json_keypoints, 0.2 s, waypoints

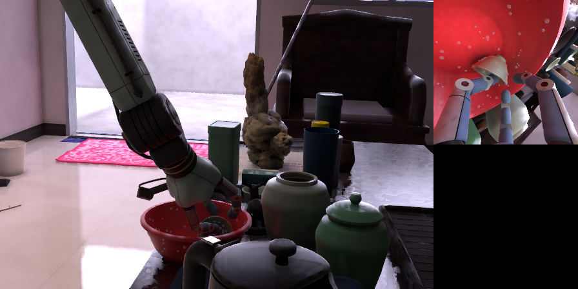R 400 490 67, -13 63 -77, -29 72 64, 30, tips 0 -23 146, 20 12 147, -20 12 147. Camera 1112 -51 408, -78 58 -22, 59 81 3
{"arm": {"points": [414.9, 414.5, 159.1, 406.7, 472.3, 51.4, 392.4, 507.9, 83.0], "thumb": [0.0, -22.7, 146.4], "index": [19.8, 11.5, 146.7], "middle": [-19.8, 11.5, 146.7]}}

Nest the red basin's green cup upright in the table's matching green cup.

{"arm": {"points": [415.0, 414.3, 159.2, 405.4, 475.7, 54.7, 394.0, 504.1, 79.9], "thumb": [0.0, -6.6, 145.4], "index": [9.8, 5.5, 146.7], "middle": [-19.9, 11.1, 146.9]}}
